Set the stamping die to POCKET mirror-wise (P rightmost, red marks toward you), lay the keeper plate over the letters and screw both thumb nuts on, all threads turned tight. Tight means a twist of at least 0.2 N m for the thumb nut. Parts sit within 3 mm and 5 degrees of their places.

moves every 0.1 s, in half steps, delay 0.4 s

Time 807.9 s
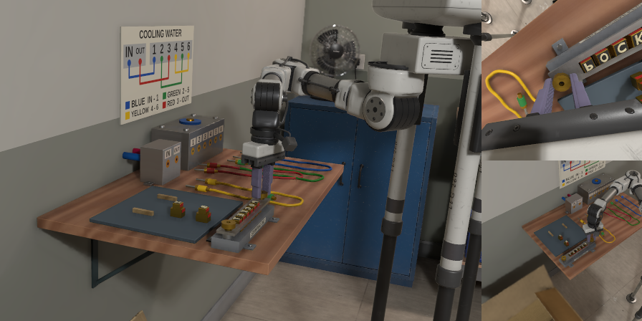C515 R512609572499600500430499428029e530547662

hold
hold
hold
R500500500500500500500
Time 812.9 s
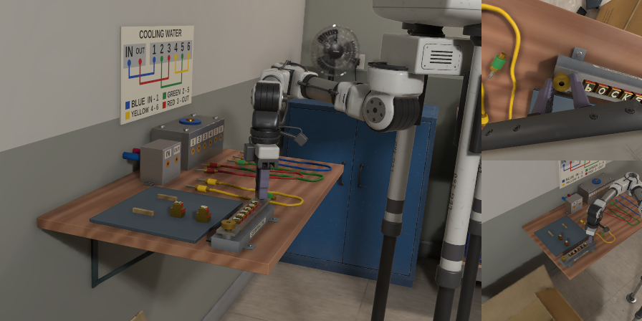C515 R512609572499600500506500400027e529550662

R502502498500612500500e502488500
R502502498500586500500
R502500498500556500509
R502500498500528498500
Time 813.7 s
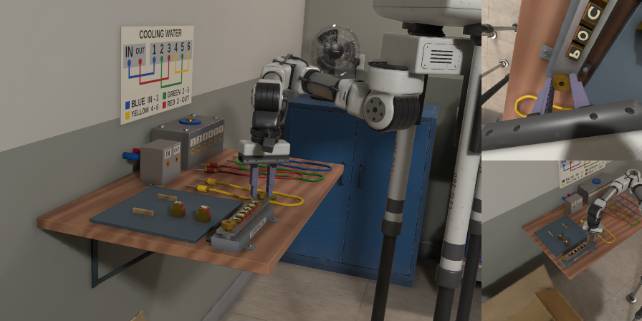C515 R512609572499600500403499475027e530545662

R500500500500384500500
R500500500498384500500
R500500500498382500500
R500500500500384500500
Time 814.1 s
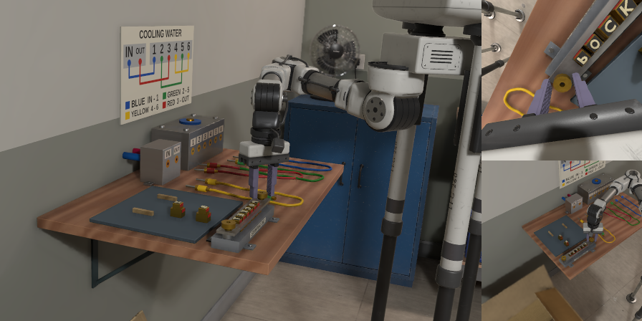C515 R513609572500600501419501441036e530546661

R500500500500384500500
R500500500500384500500
R500500502500382500500
R500500500500382500500
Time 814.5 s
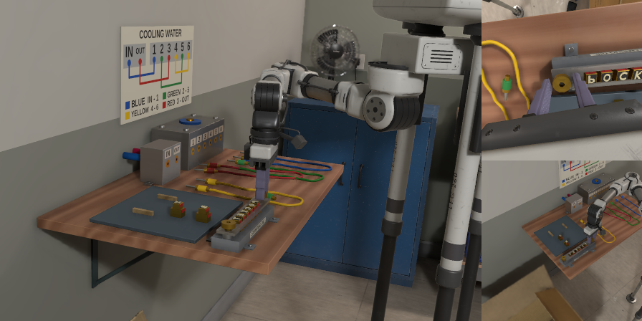C515 R513609572500600500488500401036e529550662

R498500500498384500500e502516502
R498500500498384500500
R500500500500384500500
R500500500500382500500
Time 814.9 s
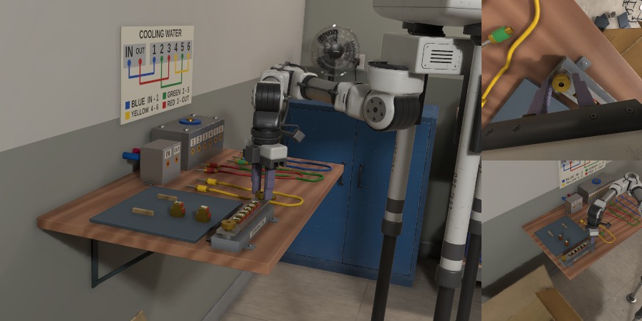C515 R513609572499600501565501424036e529551661

R500500500500388500500
R500500500500414500500
R500500500500444500489
R500500500500472500500
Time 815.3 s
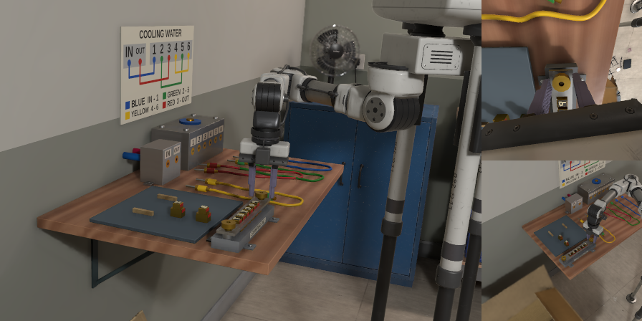C515 R513609571499600501600501495036e529553661

R500500500500488500500
hold
hold
hold
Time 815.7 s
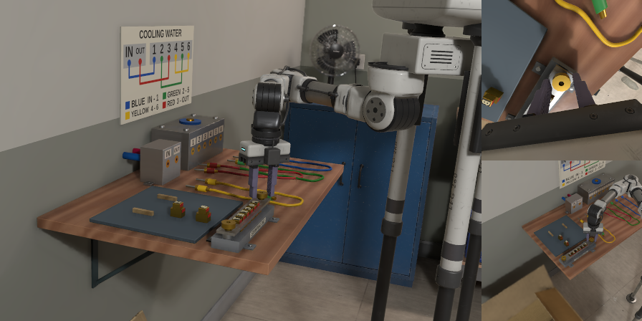C515 R512609571499600501588501548036e529554661

hold
R500500500500500500495
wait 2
R500500500500546500500e498506498
R500500500500592500500
R500500500500616500500
R502500500500618500500
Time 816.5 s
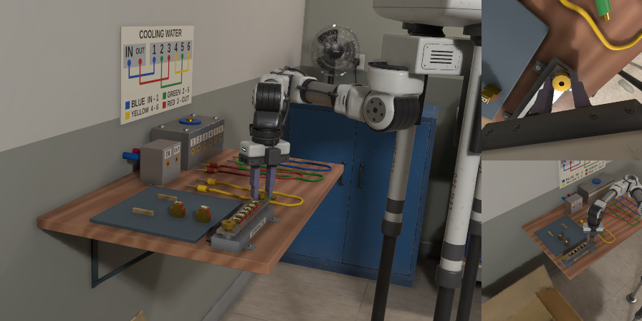C515 R512609571499600501586501550029e529554661

R502500500500618500500
R502500500500616500500e502494502
R502500500500600500500
R502500500500582500500
